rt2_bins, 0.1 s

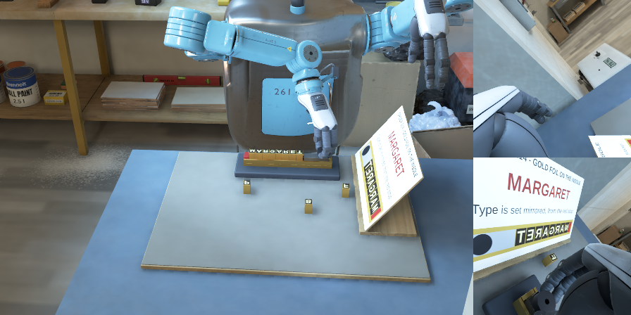R 447 9 71, 0 0 -100, 98 19 0, 19, tips 15 29 124, 24 64 125, 6 62 124. L 627 149 347, 0 0 -100, -100 0 0, 96, tips 15 12 123, 21 -106 124, 4 -106 125. Camera 1634 -278 816, -84 6 -53, 9 100 -3

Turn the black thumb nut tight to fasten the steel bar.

0 128 128 128 129 128 98 245 127 123 130 128 132 130 128 129 129 128 128 128 128 128 128 0 128 128 128 128 128 128 128 128 128
